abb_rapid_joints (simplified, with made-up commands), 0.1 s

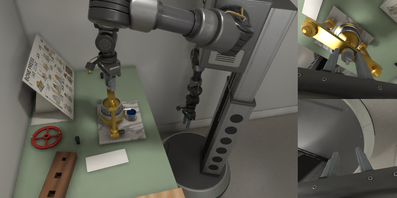R joints 5 7 -117 23 6 -4 -93, 83 -173 397, 3 24 -97, 47 -86 -19, 40. L joints 112 30 -127 115 -59 7 -144, 480 244 993, 0 0 -100, 71 -70 0, 38. Torso joints 799. Base. Camera 219 936 1572, 10 -74 -66, -98 -18 6
T_ROB_R: MoveAbsJ [4.6,6.5,-116.6,23.4,6.4,-4.0,-92.6], v10, fine, tool0;
T_ROB_R: g_MoveTo 39.7;
T_ROB_L: MoveAbsJ [111.8,30.2,-127.4,114.5,-59.2,6.9,-144.5], v10, fine, tool0;
T_ROB_L: g_MoveTo 38.1;
Set_torso [799.3];
Set_base [0.0,0.0,0.0];

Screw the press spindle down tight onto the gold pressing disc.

T_ROB_R: MoveAbsJ [4.5,6.5,-116.6,23.3,6.4,-4.0,-92.6], v10, fine, tool0;
T_ROB_L: MoveAbsJ [111.3,30.6,-126.5,114.5,-59.9,6.6,-123.0], v40, fine, tool0;
